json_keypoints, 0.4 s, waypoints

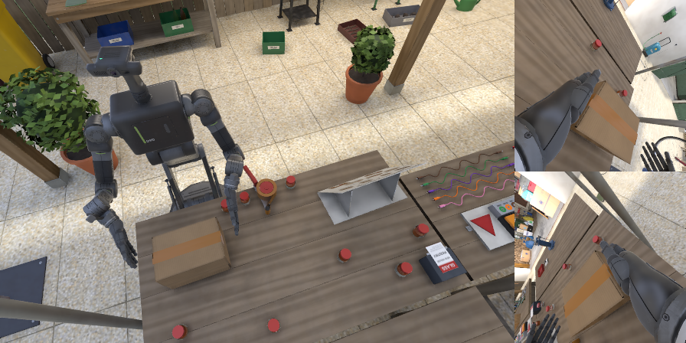R 481 -148 270, 36 90 -25, 72 -44 -54, 29, tips 55 104 74, 27 143 97, 4 153 102, -17 145 97, -40 123 85. L 481 147 271, 36 -90 -26, -72 -44 53, 30, tips 55 -104 74, 27 -144 97, 4 -153 102, -18 -145 97, -39 -121 88. Base. Camera 946 230 1281, -52 12 -84, 30 95 -5
{"right": {"points": [438.8, -256.1, 300.7, 463.7, -137.4, 283.4, 499.2, -158.9, 257.1], "thumb": [55.3, 104.3, 74.1], "index": [26.9, 143.5, 96.9], "middle": [4.4, 153.4, 101.7], "ring": [-17.3, 144.8, 97.0], "little": [-39.7, 123.1, 85.3]}, "left": {"points": [438.2, 255.2, 301.7, 462.9, 136.5, 283.9, 498.7, 158.2, 257.5], "thumb": [55.4, -104.0, 74.4], "index": [27.0, -143.9, 96.6], "middle": [3.9, -153.2, 102.0], "ring": [-18.0, -144.6, 97.0], "little": [-39.3, -120.6, 88.2]}, "base": [0.0, 0.0, 0.000]}

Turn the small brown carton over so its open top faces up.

{"right": {"points": [420.7, -224.4, 199.4, 449.3, -105.7, 190.2, 491.1, -126.8, 176.5], "thumb": [54.7, 104.0, 74.9], "index": [27.2, 143.6, 96.7], "middle": [4.4, 153.1, 101.8], "little": [-39.7, 122.4, 85.6]}, "left": {"points": [416.6, 211.4, 199.6, 446.9, 93.0, 190.6, 489.2, 115.4, 176.7], "thumb": [54.9, -103.8, 74.3], "index": [27.2, -144.0, 96.3], "middle": [3.9, -152.5, 102.5], "ring": [-18.1, -144.6, 97.0], "little": [-39.6, -123.2, 84.9]}}
